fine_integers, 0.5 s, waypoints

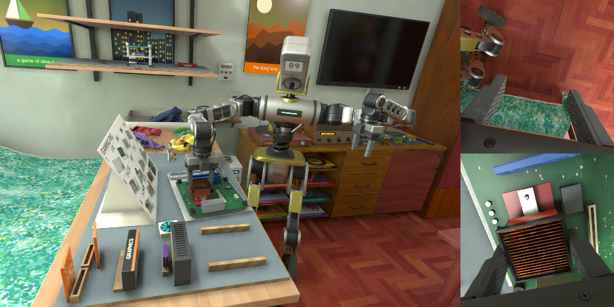R 558 -317 87, 0 0 -100, -51 86 0, 65. L 291 301 208, 0 0 -100, 92 38 0, 71. Base. Camera 1404 -118 558, -93 -11 -36, -15 99 8
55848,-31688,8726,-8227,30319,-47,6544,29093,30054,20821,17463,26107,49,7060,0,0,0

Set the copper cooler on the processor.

55848,-31688,8126,-8358,30280,-56,5536,29139,30011,20902,17460,26103,50,7060,0,4,2
